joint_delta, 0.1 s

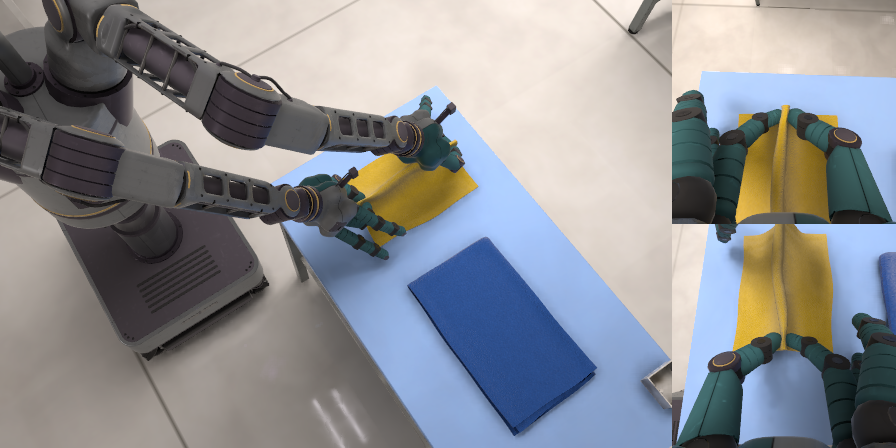R joints -33 85 8 81 62 8 -28, 517 544 847, -1 62 -78, 100 0 -1, 1, tips 0 -17 232, 37 124 232, 0 12 234, -37 141 225. L joints 6 72 -59 96 131 2 32, 509 827 848, -1 61 -79, 100 3 1, 2, tips 0 20 232, 37 -140 225, 0 -10 234, -37 -136 228. Torso joints 235. Camera 1093 176 2396, -34 17 -93, 54 84 -5

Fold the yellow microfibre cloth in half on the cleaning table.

R491493489502499511512499t500516493i500497501m500479490r500495503 L501489505502494492497498t500485494i500500500m500520491r500501501
